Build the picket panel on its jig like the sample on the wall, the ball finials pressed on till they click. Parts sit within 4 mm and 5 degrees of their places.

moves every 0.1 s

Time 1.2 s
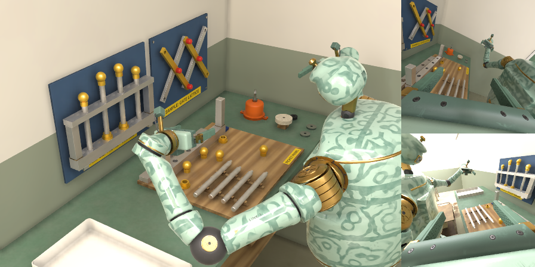C530 R593681653428515432431487571110e650737663 L491679565554518582584480449110e499710474

hold
R501498500 L501498499
R501494499e508492499 L501493499e501493499
R501488499e514484497 L501487499e502486499
R502483499e514479497 L502483499e504481499
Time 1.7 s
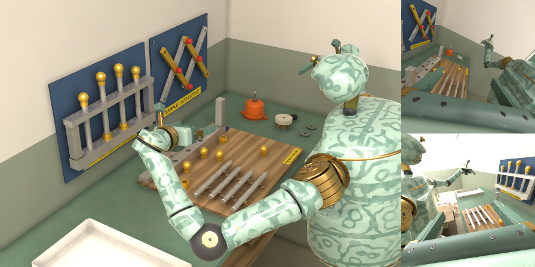C530 R594677653428515432431487571110e653734663 L491675565554518582584480449110e499707474

R502479499e512476498 L502480499e504478500
R501476499e511473499 L500475500500500501500e503475501
R500474500501500501500e510471501 L500473500e502473502
R500477500e509474500 L501477500e503476501
R501479500500500500500e507477499 L500480500e503478500
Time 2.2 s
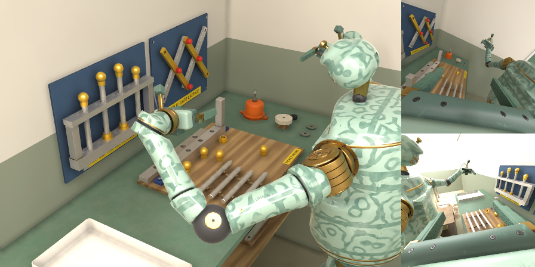C530 R594664653428515432431486571110e659719663 L491662565554519582584481449110e501693474

R500481500e506479498 L500481499e504479500
R500481500e506478497 L500480499e504479500
R501480500e507476498 L500479500e504478500
R500479500e507476499 L501479500e503477500
R500480500e506477499 L500481500e503479500
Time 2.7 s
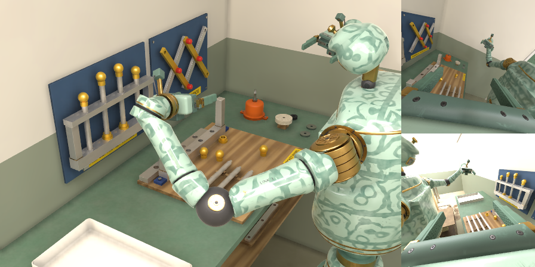C530 R594653653428515432431486571110e663706662 L491651565554519582584481449110e503681475

R500481499e505479498 L500482500e503480500
R500481499e505478498 L500481500e503479500
R500479500e505477499 L500479500e503478500
R500480500e505477499 L500480500e503478500
R500481500e505478498 L500481500e503479500
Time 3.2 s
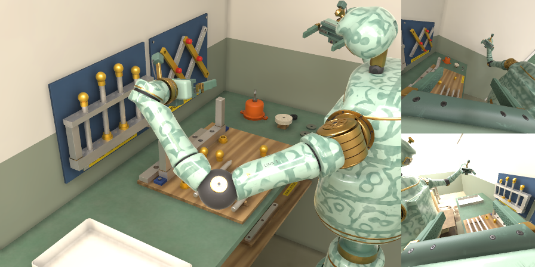C530 R594642653428515432431486571110e665693662 L491640565554519582584481449110e504669475

R500481500e505477498 L500480500e503479500
R500479500e505476499 L500479500e503478500
R500478500e505475500 L500479500e502477500
R500480500e506476499 L500480500500500499500e502478500
R500483500e506478498 L500483500e503480499
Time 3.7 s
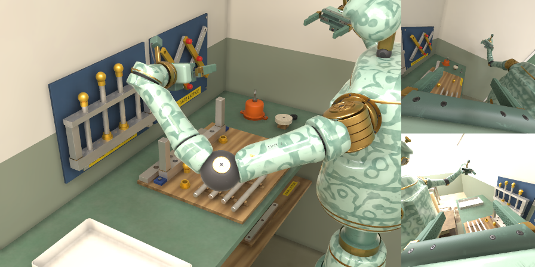C530 R594631653428515432430486571110e668680661 L491629565554518582584480449110e505656475

R500487500e506481496 L500487500e503482498
R500492500e505488497 L500493500e502489499
hold
R500499501500500499500
hold
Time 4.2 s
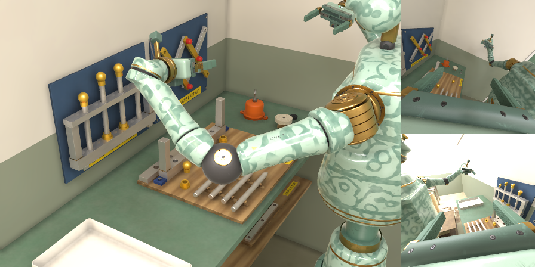C530 R593628654428515432430487571110e670674660 L491627565554518582584480449110e506651475

L500498499
R501499499
B500500501
B500499507
B500497518
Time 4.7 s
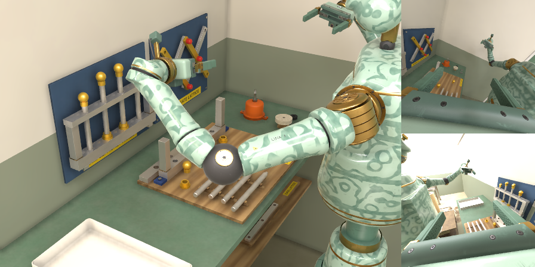C530 R592628653429515431429487570110e669674661 L490627563553518583584480450110e507651474

B500495530
B499494540
B499492549
B499491557
B500490564
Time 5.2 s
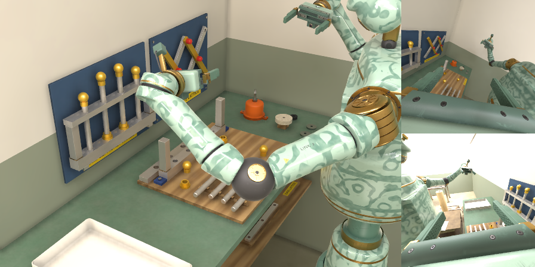C530 R575628650443515419418487556110e652674671 L491627543537518591592480466110e522651460

B500489570
B500488575
B499488577
B499488578
B500488576
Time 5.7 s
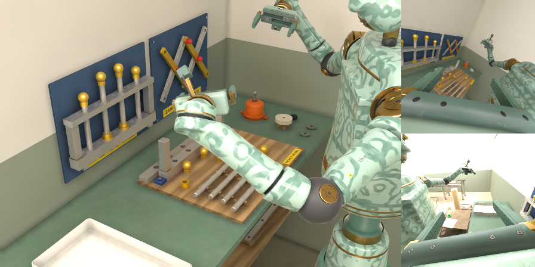C530 R549628639469515406405487530110e617674681 L500627512510518598598480494110e552651442

B500488574
B499489568
B499491562
B500492555
B500493545
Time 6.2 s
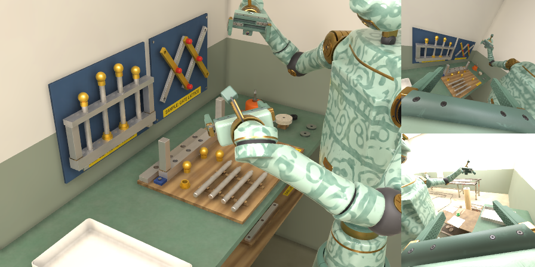C530 R531628624492515401401487506110e585674681 L513627489486518597596480518110e583651433

B500494536
B500496526
B500498515
hold
hold
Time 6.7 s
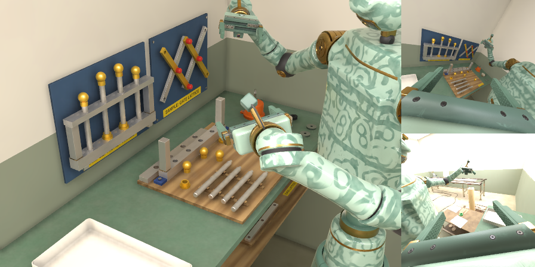C530 R526628619499515401401487499110e574674679 L518627483479518596595480524110e593651432

hold
hold
hold
hold
R496497501507501498500
R492495502514503496500
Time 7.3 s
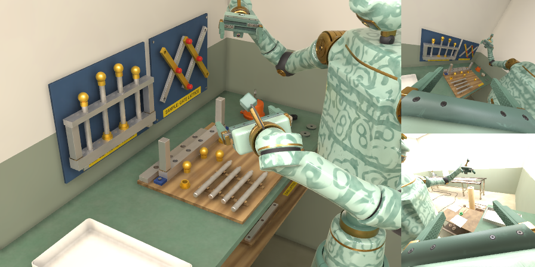C530 R526628619499516401401487499110e574671681 L518627484479518596595480524110e593651432

R489495500519503495500
R487497497522502496500
R485502492523499497500
R483510488522496499500
R483521484515493502500
